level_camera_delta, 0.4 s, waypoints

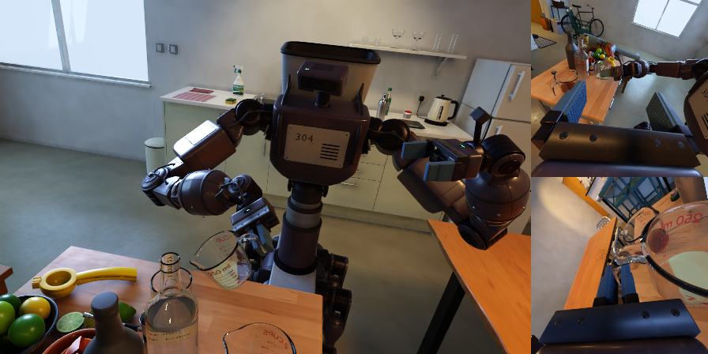R 34 419 553, 29 24 -93, -79 60 -9, 9. L 348 222 627, -99 14 -5, -6 -5 100, 94. Camera 602, 4 42 91, 100 -9 0

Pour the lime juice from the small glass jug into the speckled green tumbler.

R476484492502496485491 L500500500
